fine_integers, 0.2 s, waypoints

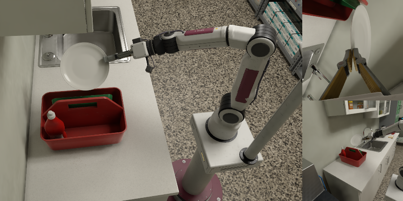R 574 -199 314, 91 -13 -39, 37 67 64, 4. Camera 650 692 1190, -20 -59 -79, -98 19 10
57389,-19853,31446,8797,17886,4097,385

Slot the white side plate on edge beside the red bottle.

57958,-13523,33985,7044,18242,2302,0
